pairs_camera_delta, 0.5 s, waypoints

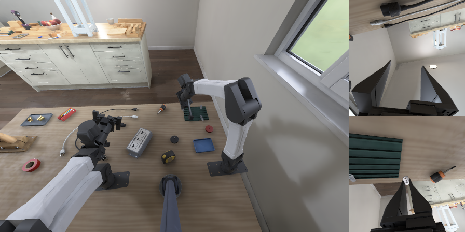R 57 -53 789, -23 21 95, -92 28 -28, 11. L -349 12 646, -4 -70 72, -92 -26 -30, 75. Camera 640, 0 -63 -78

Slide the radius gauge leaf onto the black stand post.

R: position x=-61 y=+132 z=-126 rotation rx=-4.8 ry=-26.0 rz=-17.3 grip=-10
